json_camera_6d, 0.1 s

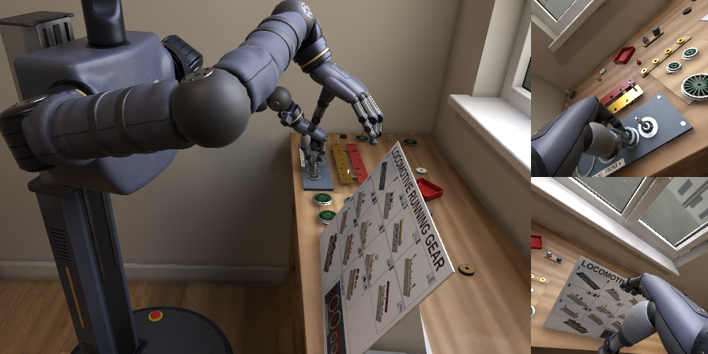R 147 -88 835, -1 87 49, 95 15 -26, 96, tips 15 -12 123, 21 106 124, 4 106 125, -13 107 122, -28 104 102. L 149 -50 1351, 3 87 49, -100 2 3, 0, tips 15 -37 124, 16 -55 125, 7 -45 62, -10 -43 56, -22 -42 51. Base. Camera 1418, 1 -87 -49
{"right": {"position": [0.147, -0.088, 0.835], "rotation": [0.299, -0.463, 0.835, 0.954, 0.153, -0.257], "gripper": 0.096, "thumb": [0.015, -0.012, 0.123], "index": [0.021, 0.106, 0.124], "middle": [0.004, 0.106, 0.125], "ring": [-0.013, 0.107, 0.122], "little": [-0.028, 0.104, 0.102]}, "left": {"position": [0.149, -0.050, 1.351], "rotation": [-0.017, 0.486, -0.874, -0.999, 0.021, 0.031], "gripper": 0.000, "thumb": [0.015, -0.037, 0.124], "index": [0.016, -0.055, 0.125], "middle": [0.007, -0.045, 0.062], "ring": [-0.010, -0.043, 0.056], "little": [-0.022, -0.042, 0.051]}, "base": [0.000, 0.000, 0.000]}

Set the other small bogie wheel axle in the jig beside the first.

{"right": {"position": [0.147, -0.088, 0.835], "rotation": [0.299, -0.463, 0.834, 0.954, 0.153, -0.257], "gripper": 0.096, "thumb": [0.015, -0.012, 0.123], "index": [0.021, 0.106, 0.124], "middle": [0.004, 0.106, 0.125], "ring": [-0.013, 0.107, 0.122], "little": [-0.028, 0.104, 0.102]}, "left": {"position": [0.149, -0.046, 1.353], "rotation": [-0.017, 0.486, -0.874, -0.999, 0.021, 0.031], "gripper": 0.000, "thumb": [0.016, -0.046, 0.120], "index": [0.018, -0.046, 0.123], "middle": [0.007, -0.045, 0.062], "ring": [-0.010, -0.044, 0.055], "little": [-0.021, -0.041, 0.052]}, "base": [0.000, 0.000, 0.000]}
